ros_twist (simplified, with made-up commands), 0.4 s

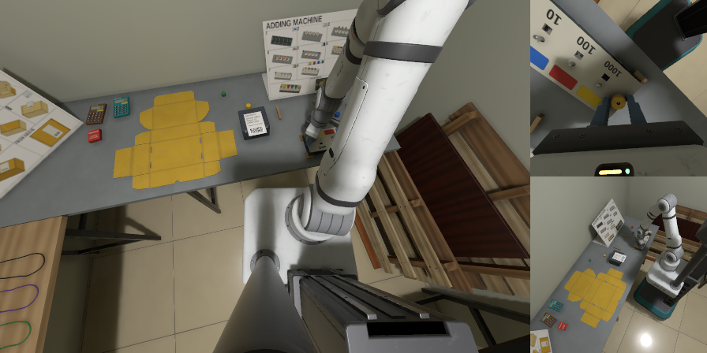R 394 -52 52, -1 0 -100, -84 54 0, 31. Base. Camera -20 149 696, 36 -1 -93, -1 -100 0

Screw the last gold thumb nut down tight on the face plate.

twist: {linear: {x: 0.002, y: 0.000, z: 0.001}, angular: {x: 0.01, y: 0.01, z: 2.06}}
gripper: {position: 0.031}
cmd_vel: {linear: {x: 0.000, y: 0.000}, angular: {z: 0.000}}
